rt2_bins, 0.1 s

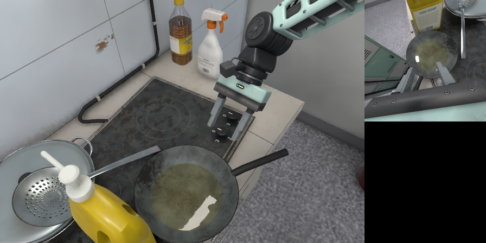R 492 299 208, -43 45 -78, 72 70 0, 56. Camera 130 408 686, 64 -2 -77, -9 -99 -5

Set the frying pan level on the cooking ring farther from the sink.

0 125 119 113 133 131 109 125
